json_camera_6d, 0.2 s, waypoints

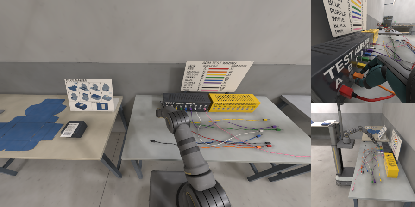R 143 56 952, 2 1 100, 100 1 -2, 6, tips 13 26 105, 13 54 105, 5 36 62. Base. Camera 761, 0 -71 -70
{"arm": {"position": [0.143, 0.056, 0.952], "rotation": [0.013, -1.000, 0.008, 1.000, 0.013, -0.016], "gripper": 0.006, "thumb": [0.013, 0.026, 0.105], "index": [0.013, 0.054, 0.105], "middle": [0.005, 0.036, 0.062]}, "base": [0.000, 0.000, 0.000]}

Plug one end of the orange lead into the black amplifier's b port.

{"arm": {"position": [0.143, 0.056, 0.952], "rotation": [0.013, -1.000, 0.008, 1.000, 0.013, -0.016], "gripper": 0.000, "thumb": [0.013, 0.031, 0.105], "index": [0.013, 0.050, 0.105], "middle": [0.005, 0.036, 0.061]}, "base": [0.000, 0.000, 0.000]}
